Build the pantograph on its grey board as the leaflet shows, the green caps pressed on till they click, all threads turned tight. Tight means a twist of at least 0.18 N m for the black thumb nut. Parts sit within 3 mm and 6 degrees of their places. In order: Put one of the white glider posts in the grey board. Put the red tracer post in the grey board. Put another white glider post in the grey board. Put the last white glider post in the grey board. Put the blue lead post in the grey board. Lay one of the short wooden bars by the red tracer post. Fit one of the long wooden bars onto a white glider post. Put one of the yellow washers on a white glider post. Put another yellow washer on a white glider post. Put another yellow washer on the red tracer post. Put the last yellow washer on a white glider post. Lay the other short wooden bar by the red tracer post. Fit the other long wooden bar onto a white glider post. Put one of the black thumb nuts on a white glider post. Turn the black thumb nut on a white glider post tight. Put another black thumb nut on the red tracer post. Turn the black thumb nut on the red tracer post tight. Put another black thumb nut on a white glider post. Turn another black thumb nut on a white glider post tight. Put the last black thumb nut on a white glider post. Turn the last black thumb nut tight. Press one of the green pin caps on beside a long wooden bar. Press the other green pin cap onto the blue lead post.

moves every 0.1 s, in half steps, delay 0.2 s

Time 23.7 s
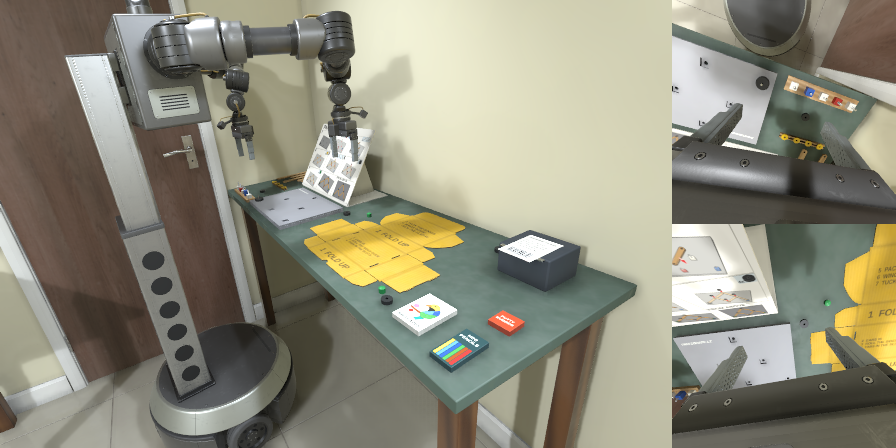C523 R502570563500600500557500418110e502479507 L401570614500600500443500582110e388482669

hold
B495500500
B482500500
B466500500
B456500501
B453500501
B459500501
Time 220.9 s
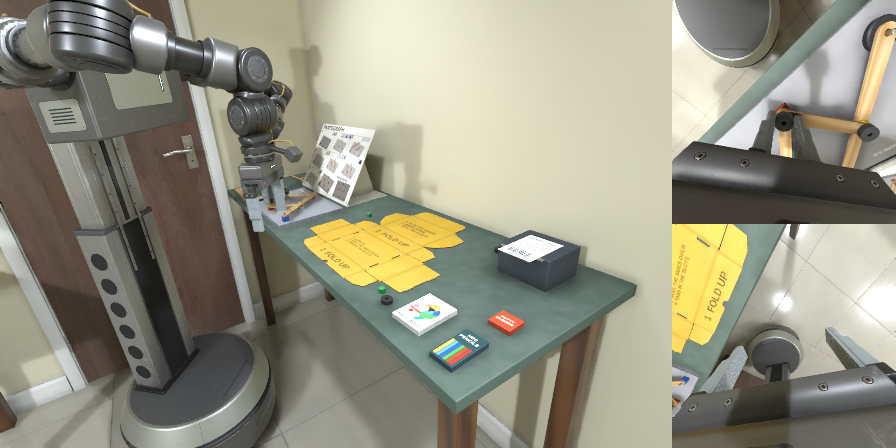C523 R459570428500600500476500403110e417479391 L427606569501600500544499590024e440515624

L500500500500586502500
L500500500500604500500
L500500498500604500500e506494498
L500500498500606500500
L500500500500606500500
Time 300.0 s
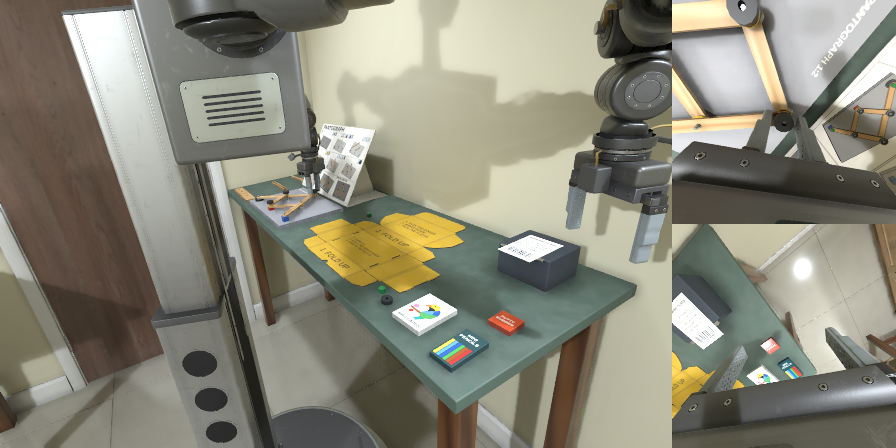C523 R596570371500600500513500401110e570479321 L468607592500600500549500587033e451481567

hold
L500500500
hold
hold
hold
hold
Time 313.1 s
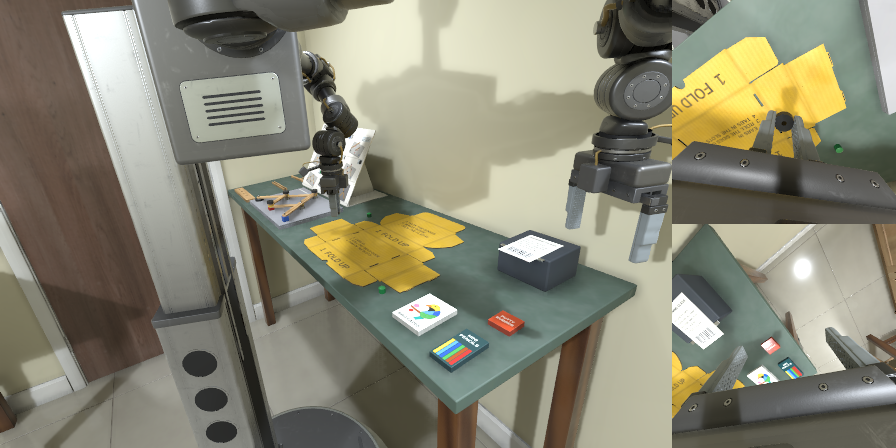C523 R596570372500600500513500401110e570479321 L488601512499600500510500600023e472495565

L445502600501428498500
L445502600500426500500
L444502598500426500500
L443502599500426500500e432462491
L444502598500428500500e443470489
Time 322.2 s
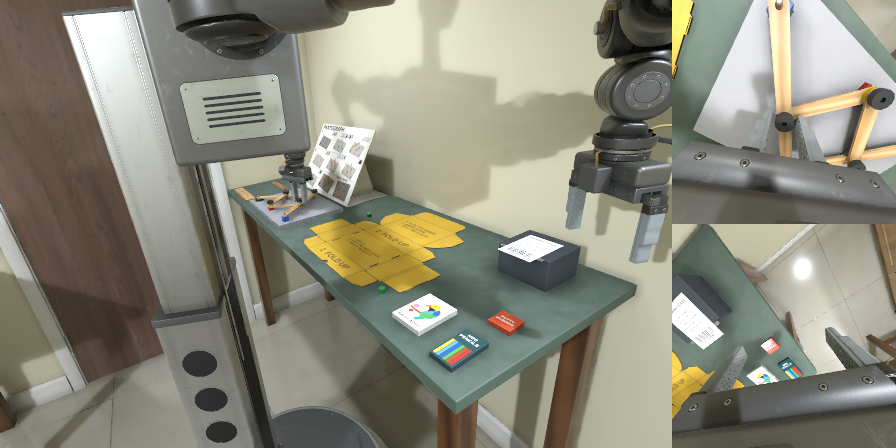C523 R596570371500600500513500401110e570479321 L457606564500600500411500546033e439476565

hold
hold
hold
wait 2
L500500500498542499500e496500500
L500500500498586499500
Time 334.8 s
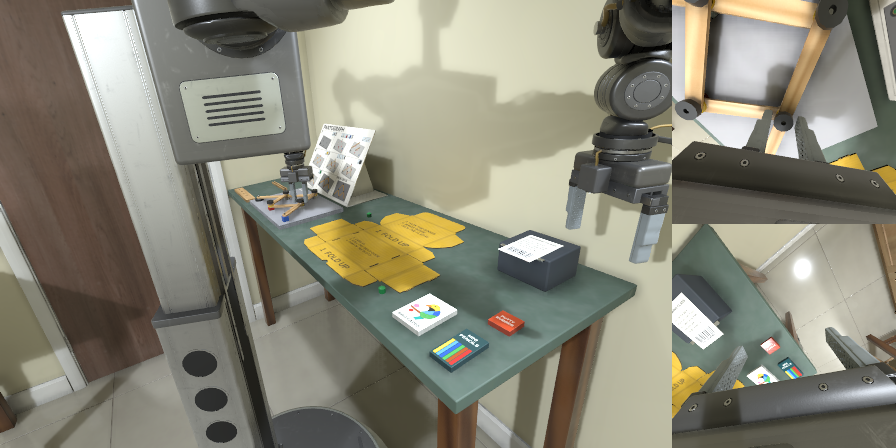C523 R596570371500600500513500401110e570479321 L457607564500600500600500493033e442476566

L497500501500394500500
L500500500500394500500
L500500500500394500500
L500500500500394500500
L500498500500394500500
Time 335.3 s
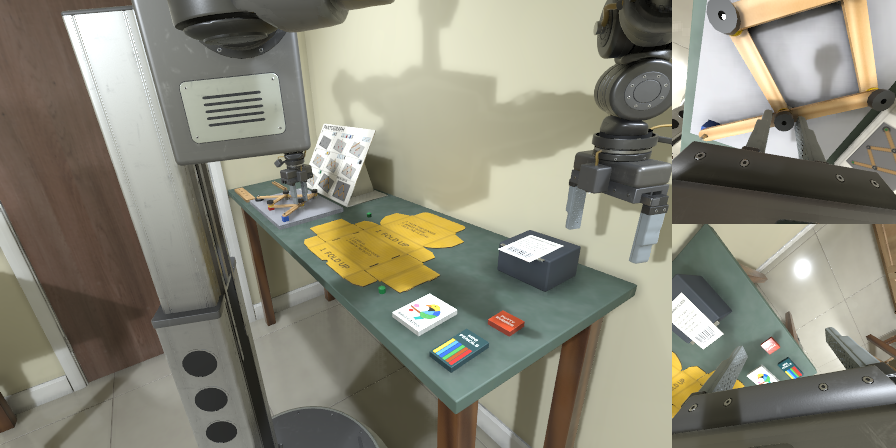C523 R596570371500600500513500401110e570479321 L457607564500600500561500579033e441476565

L500498500500394500500e492502498
L500500500500394500500
L500500500500392500500
L500498500500394500500
L500500500500394500500
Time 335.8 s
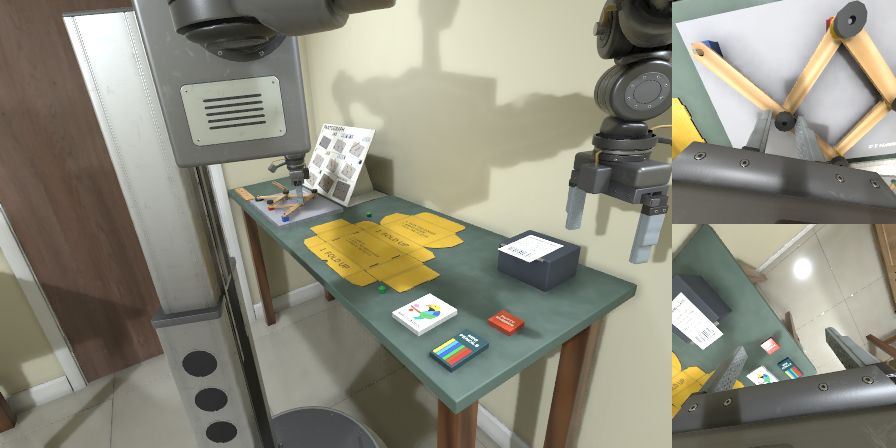C523 R596570371500600500513500401110e570479321 L457607564500600500469500595033e440476565

L500500500500394500500
L500500500500400500467
L498500499500434500500e491502500
L498500499500468500500
hold
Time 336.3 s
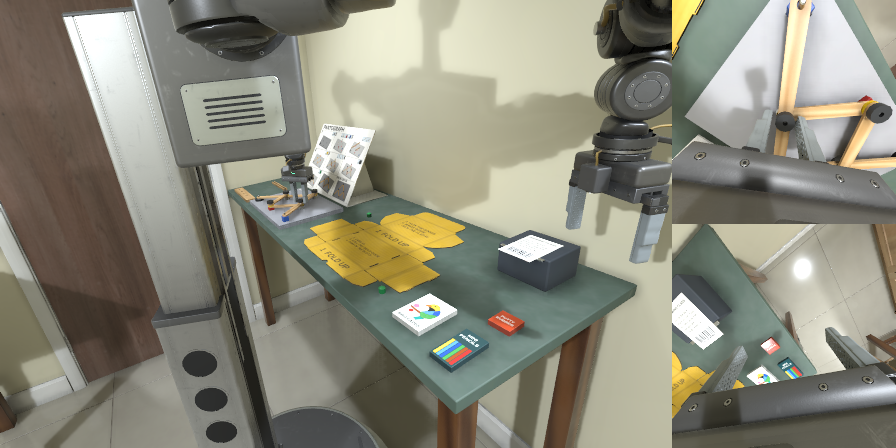C523 R596570371500600500513500401110e570479321 L457607564499600500408499539027e440477565

hold
hold
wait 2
L500500500500544500500
L500500500500586500500
L501500498500604500500
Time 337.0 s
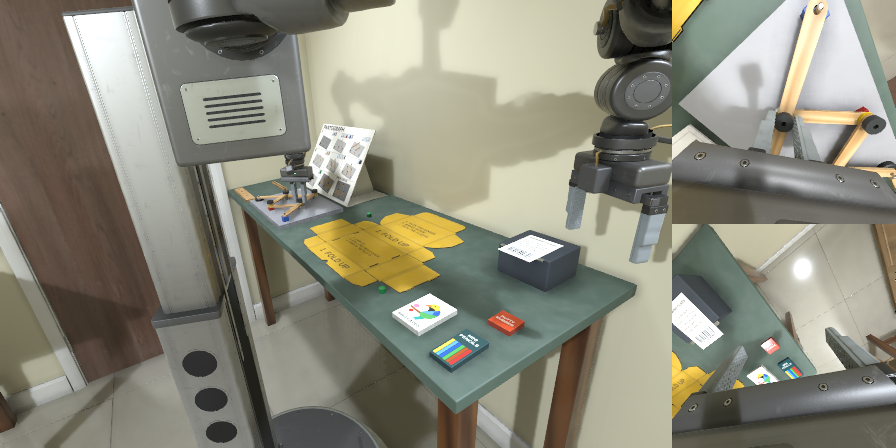C523 R596570371500600500513500401110e570479321 L457607564500600500407500537024e439477565

L503500499500606500500
L503500499498606499500
L503500499498608499500
L501500498500608500500
L501500498500606500500e497500501
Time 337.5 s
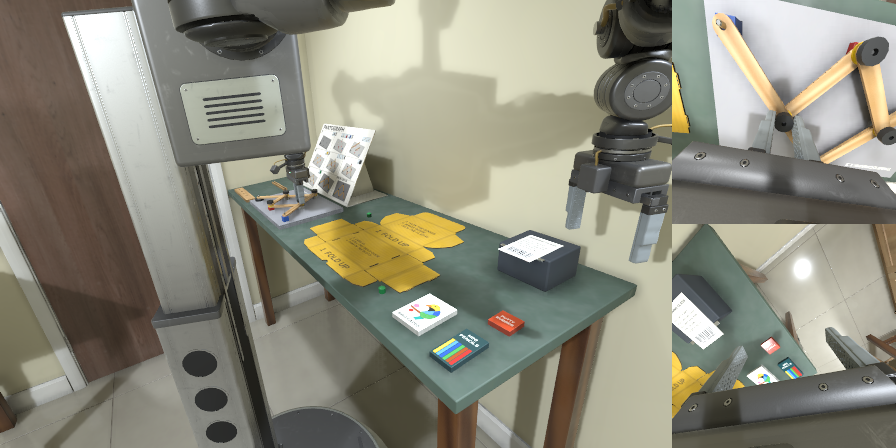C523 R596570372500600500513500401110e570479321 L457607564500600500477500597024e441476565

L501500498500606500500
L501500498498606499500
L501500498498606499500
L501500498500608500500
L501500498500608500500
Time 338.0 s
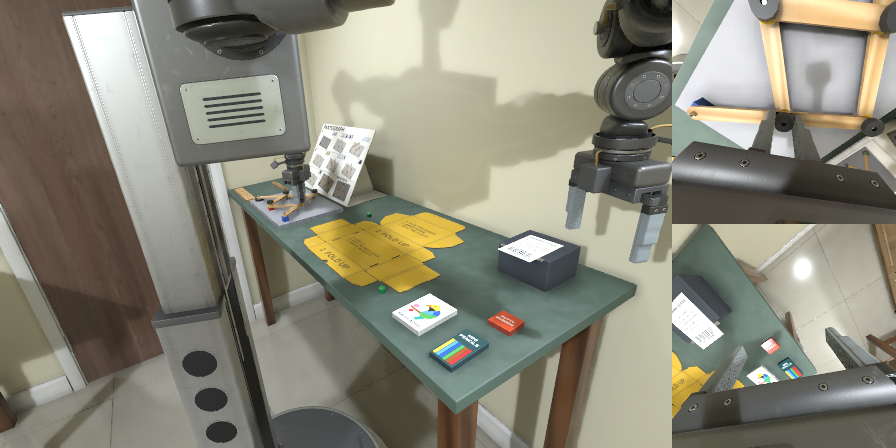C523 R596570372500600500513500401110e570479321 L457607564500600500567500574024e441476565

L501500498498606499500
L501500498498606499500
L501500498500606500500
L501500498500606500500e497500501
L501500498500606500500
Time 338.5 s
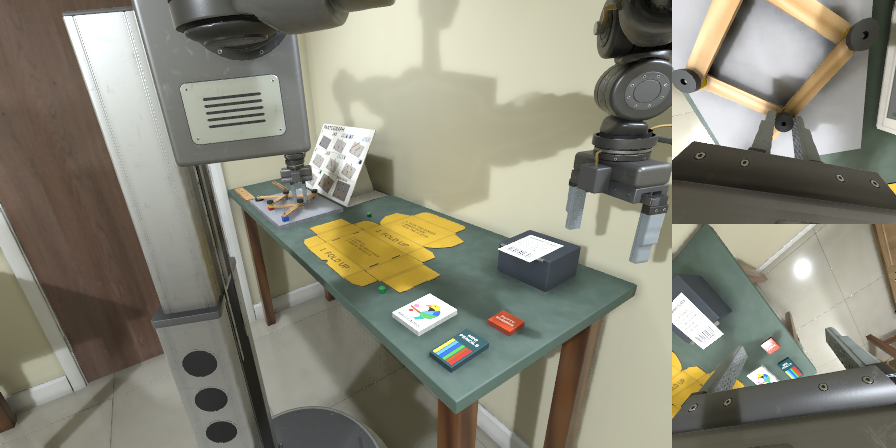C523 R596570372500600500513500401110e570479321 L457607564500600500599500485024e443476566

L501500498498608499500
L501500498498608499500
L501500498498606499500
L501500498500606500500
L501500498500608500500
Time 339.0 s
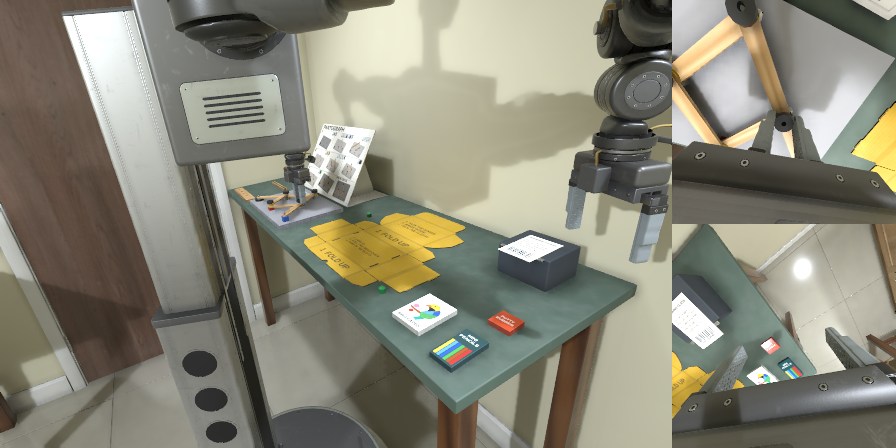C523 R596570372500600500513500401110e570479321 L457607564500600500544500410024e443476566

L501500498498608499500
L501500498498606499500
L501500498498606499500e496500500
L501500498500606500500
L500500500500602500510
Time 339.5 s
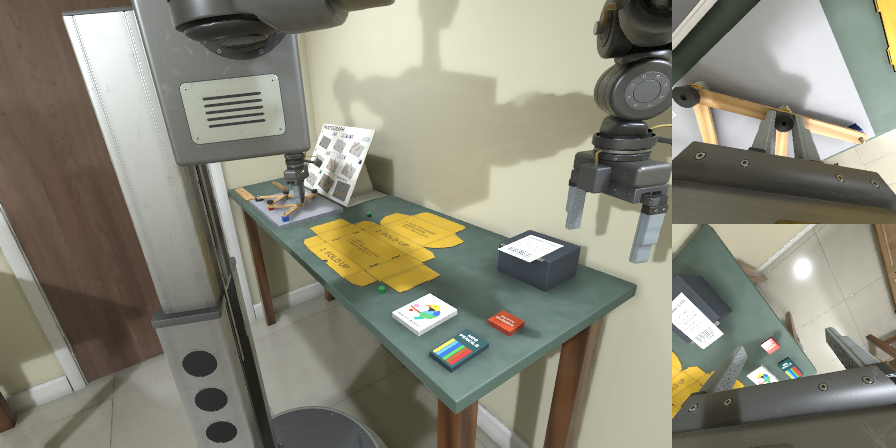C523 R596570372500600500513500401110e570479321 L457607564500600500451500413024e443476566

L500500500498568499509
L500500500498532499500
L500500500500510500500
hold
hold
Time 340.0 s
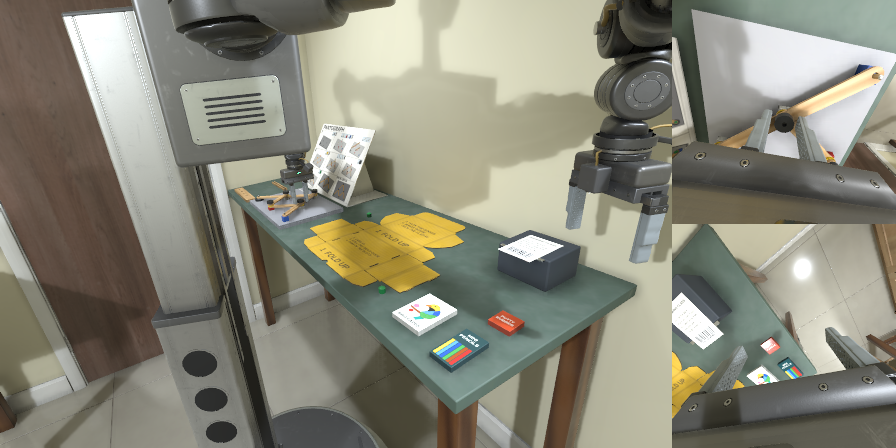C523 R596570371500600500513500401110e570479321 L457607564500600500409500458033e444476566

hold
hold
L498498499500456500500
L498498499500412500500
L500500500500394500500
L500500500500394500500
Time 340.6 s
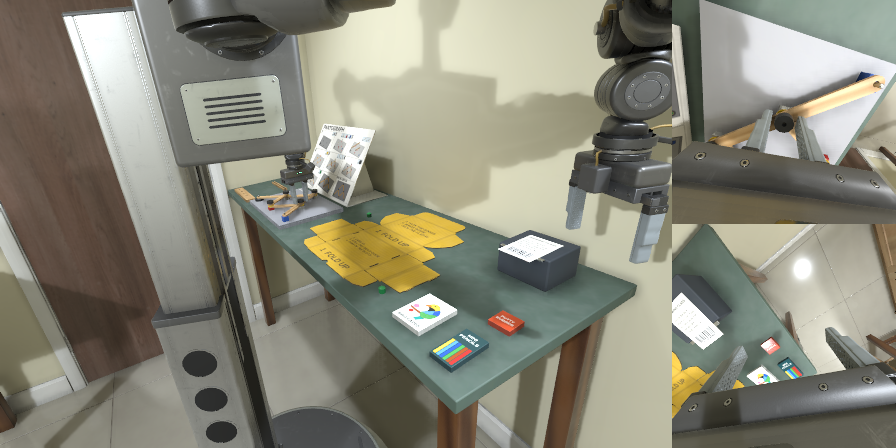C523 R596570371500600500513500401110e570479321 L457607564500600500426500433033e444476566

L500500500500394500500
L500500500500394500500
L500500500500394500500e493502501
L500500500500392500500
L500500500500394500500
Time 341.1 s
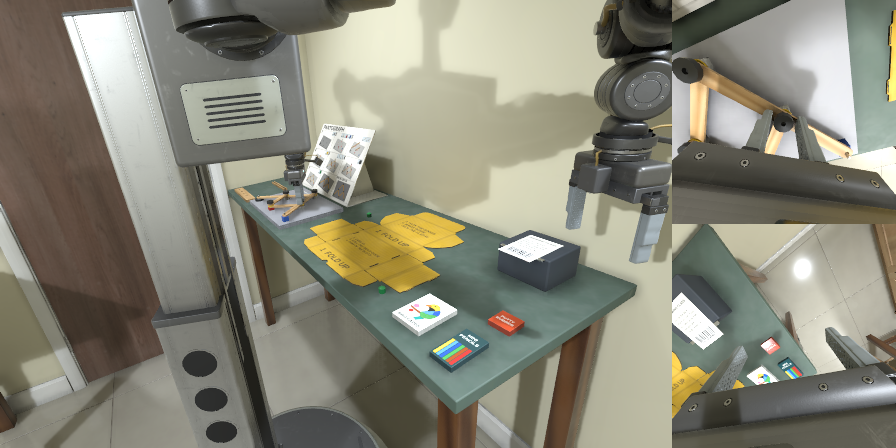C523 R596570371500600500513500401110e570479321 L457607564500600500514500401033e443476566

L498500499500394500500
L500498500500394500500
L500500500500394500500
L500500500500392500500
L501500498500394500500e494502499
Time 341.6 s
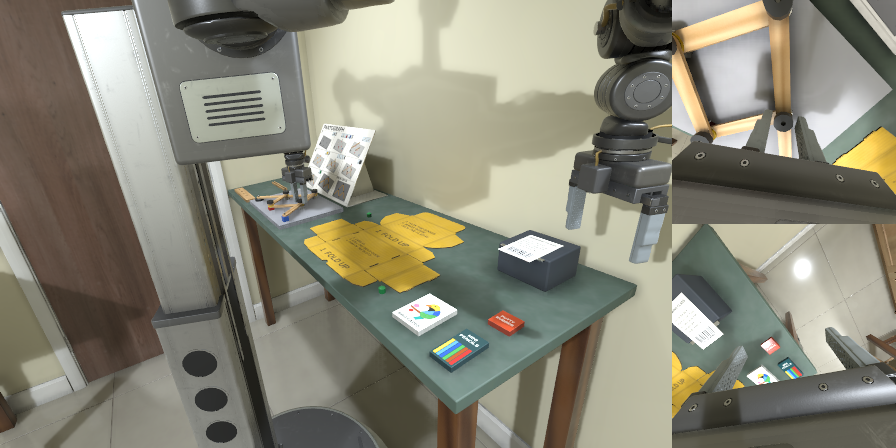C523 R596570371500600500513500401110e570479322 L457607564500600500590500456033e443476566

L501500498500394500500
L500500500500394500500
L497498501500392500500
L500498500500394500500
L500500500500394500500
